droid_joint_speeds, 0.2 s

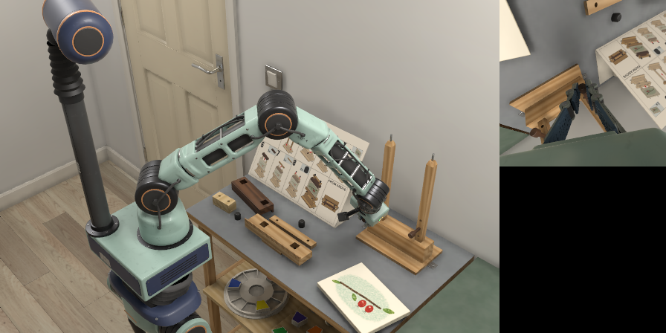R joints 42 51 1 90 53 45 -75, 571 -250 130, 45 37 -81, 0 91 42, 15. Torso joints 438. Base. Camera -599 -1084 1350, 53 61 -58, 74 -68 -4

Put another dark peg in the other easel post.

[-0.03, 0.04, 0.01, -0.08, 0.00, 0.01, 0.02, 1.00, 0.000, 0.000, 0.000, 0.00]
